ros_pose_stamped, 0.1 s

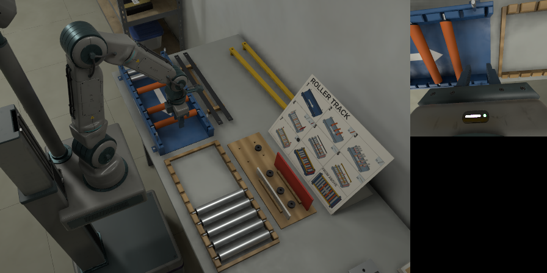R 381 65 917, 0 1 -100, 2 -100 -1, 35. Base. Camera 110 -785 1967, 25 56 -79, 91 -41 0
pose: {position: {x: 0.3814, y: 0.0653, z: 0.9174}, orientation: {x: -1.000, y: -0.009, z: -0.001, w: 0.003}}
gripper: {position: 0.0353}
base: {forward: 0.0000, left: 0.0000, turn_left: 0.000}

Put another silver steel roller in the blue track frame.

pose: {position: {x: 0.3815, y: 0.0073, z: 0.9174}, orientation: {x: -1.000, y: -0.008, z: -0.001, w: 0.000}}
base: {forward: 0.0000, left: 0.0000, turn_left: -0.001}
